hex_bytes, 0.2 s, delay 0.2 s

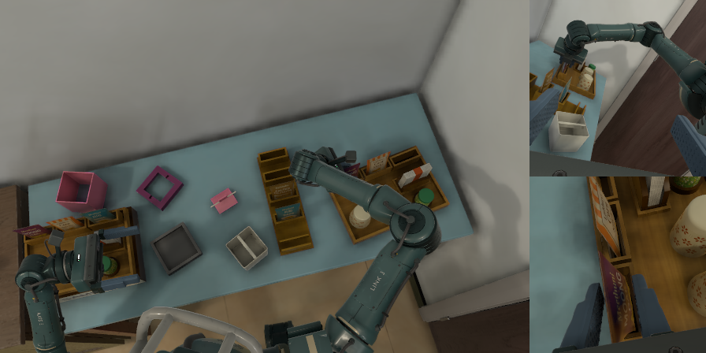R 142 1155 444, 59 78 20, 37 -4 -93, 29. L -351 948 193, 98 7 19, 20 -32 -93, 110. Base. Camera 1236, -7 93 36, 100 7 0

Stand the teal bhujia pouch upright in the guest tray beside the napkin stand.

81083D6527EC7BD832B2B800800800800800800000800800800
